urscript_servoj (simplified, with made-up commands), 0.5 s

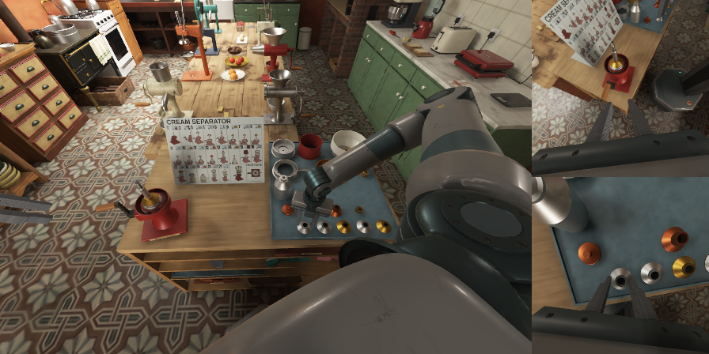R joints 74 68 -123 130 -130 60 -54, 343 -360 882, 0 0 -100, -77 -64 0, 42. L joints 101 56 -113 88 -55 61 114, 649 315 1132, 4 -50 -87, -100 -8 0, 36. Torso joints 879. Base. Head -32 50. Camera 121 -40 1599, 54 -34 -77, -53 -85 0
right: servoj([1.2997, 1.1838, -2.1554, 2.2759, -2.2647, 1.0523, -0.9487])
right: rq_move(171)
left: servoj([1.7676, 0.9755, -1.9802, 1.5274, -0.9556, 1.0692, 1.9862])
left: rq_move(184)
set_torso([0.879])
set_base([0.000, 0.000, 0.0000])
set_head([-0.5544, 0.8806])

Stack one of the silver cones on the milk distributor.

right: servoj([1.2799, 1.1752, -2.1561, 2.2580, -2.2816, 1.0368, -0.9434])
set_base([0.000, 0.000, 0.0001])
set_head([-0.5527, 0.8801])
